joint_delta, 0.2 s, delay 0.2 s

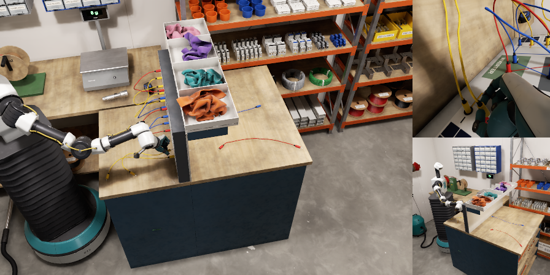R joints 41 43 57 58 -75 -108, 568 -580 109, 48 -41 -78, 35 90 -26, 1, tips 18 36 106, 18 57 108, 6 46 62, -10 44 55, -22 42 50. Torso joints 407. Base. Camera -93 -1794 1691, 41 54 -73, 78 -63 -3

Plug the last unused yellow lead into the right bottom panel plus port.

R475503526490528544499t501511495i502489494m500500500r500500500l500500500 B500500500
